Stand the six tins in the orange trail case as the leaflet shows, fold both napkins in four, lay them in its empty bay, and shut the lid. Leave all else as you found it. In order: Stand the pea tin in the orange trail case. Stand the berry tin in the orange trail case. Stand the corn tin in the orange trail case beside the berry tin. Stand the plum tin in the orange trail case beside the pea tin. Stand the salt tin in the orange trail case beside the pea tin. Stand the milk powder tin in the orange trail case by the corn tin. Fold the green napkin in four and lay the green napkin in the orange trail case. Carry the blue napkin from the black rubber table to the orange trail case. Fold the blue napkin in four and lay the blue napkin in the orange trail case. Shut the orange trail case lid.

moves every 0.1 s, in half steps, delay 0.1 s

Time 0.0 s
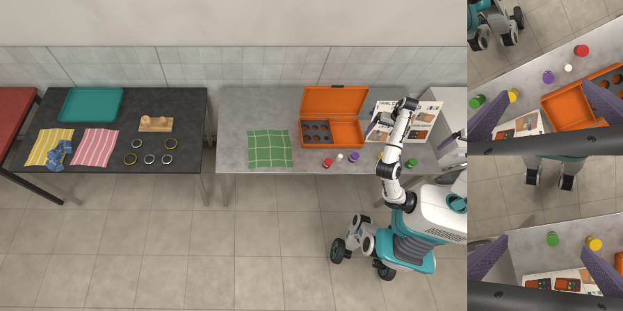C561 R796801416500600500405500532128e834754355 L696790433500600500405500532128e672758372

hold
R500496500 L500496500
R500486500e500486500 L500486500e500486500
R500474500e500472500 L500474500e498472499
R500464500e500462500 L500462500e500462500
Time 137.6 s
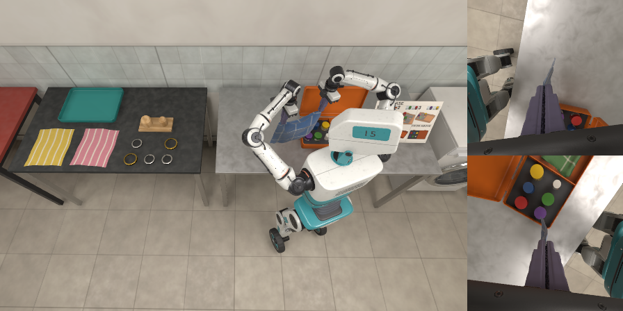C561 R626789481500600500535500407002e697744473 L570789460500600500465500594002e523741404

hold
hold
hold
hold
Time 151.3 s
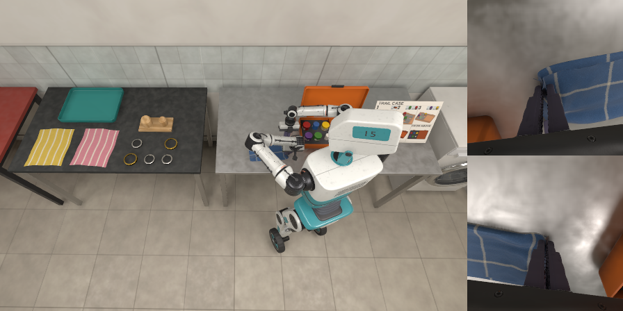C561 R590881482496596474600505505003e663796481 L591881462494596526400494496008e528788428

R493458499508500493500e481466497 L494458500493500492500
R493462499506500493500e483470496 L494464500493500492500
R494474500505500496500e486478497 L494474500496498495500
R497488499 L498486501
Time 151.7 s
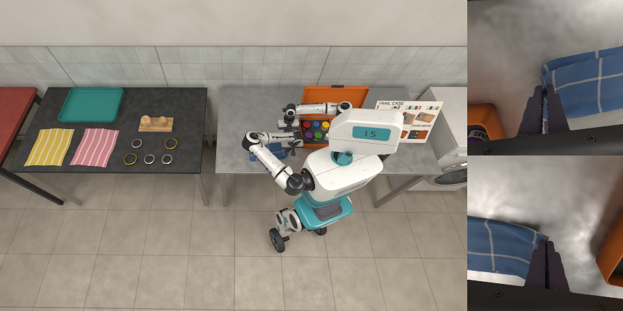C561 R588873482500598479600501505002e660790481 L589873462499598522400500495008e524782425

hold
L500500500
hold
hold
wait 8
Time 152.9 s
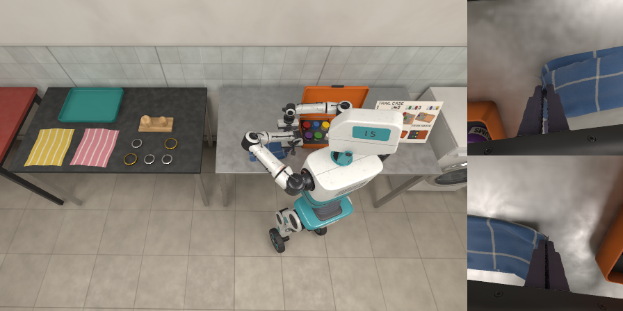C561 R588872482501598479600500505002e659789481 L589872462499598521400500495008e523782424

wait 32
R496482500497500499500 L494482500
R489460500496500500500 L487460499504500500500
R484434498494500500500 L482436499506500500500
R485416495491502499500 L481420501509502501500
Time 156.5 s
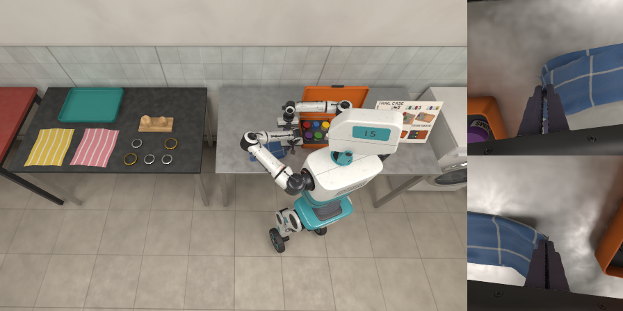C561 R587866482501597477600500505002e658787480 L587866462499597523400500495008e521779423

R491414495493512499500e497456497 L484416502507512501500
R498420494496522500500 L488420503503522501500
R507426495497530499500 L493426503500528500500
R513428495497534499500 L497430503500534500500e483466468
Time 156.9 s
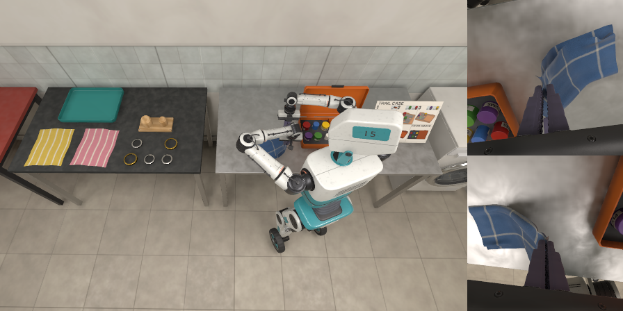C561 R585848481498596473600500493002e658779480 L584848463502596528400500507008e516770415

R517430493498534501500 L498430505500536500500
R519430492500534500500 L500430504500534500500
R519430492499536498500e541456500 L500432504500534500500
R521430494499536498500e542456498 L500432504500536500500
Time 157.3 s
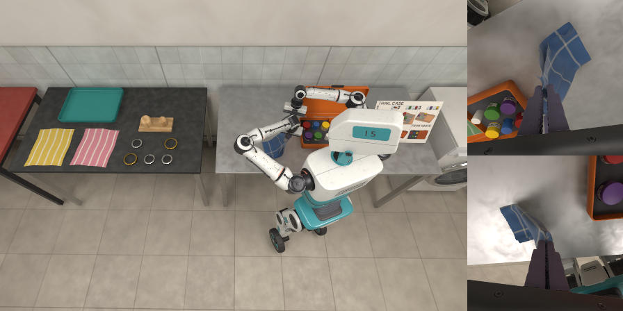C561 R589832480491596475594501467002e668770482 L584832464509596526405500533008e513764409

R521432494498534501500e542458496 L500430506500536500500
R519432494498534501500 L500430506500534500500
R519430494499536498500 L500430504500534500500
R519430494499534498500 L500430504500536500500
